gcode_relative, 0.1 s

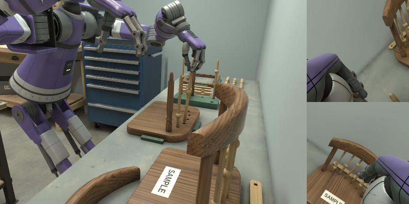R 487 -337 368, 0 0 -100, 100 -1 0, 96, tips 15 -12 123, 21 106 124, 4 106 125, -13 107 122. L 600 10 267, 0 0 -100, -96 27 0, 0, tips 15 -38 124, 24 -53 126, 6 -55 126, -11 -40 58. Base. Camera 761 -858 448, -31 88 -35, 94 34 2

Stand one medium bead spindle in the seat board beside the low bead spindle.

T2 G91 G1 X-1.9 Y0.7 Z0.1 A0.1 B-0.5 C0.0 S0.0
